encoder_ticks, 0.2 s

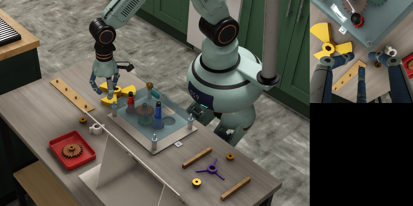R joints 12 16 107 3 47 -26, 429 -95 94, -2 1 -100, 98 19 -1, 38, tips 0 -27 146, 23 13 147, -23 14 146. Torso joints 165. Base. Camera 1171 1030 1115, -51 -59 -63, -77 64 2
2188,2235,3263,2087,2581,1757,38,0,-27,146,23,13,147,-23,14,146,165,0,0,2048

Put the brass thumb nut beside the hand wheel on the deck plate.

2187,2298,3185,2086,2589,1463,38,0,-27,146,24,13,147,-23,14,146,165,0,0,2048
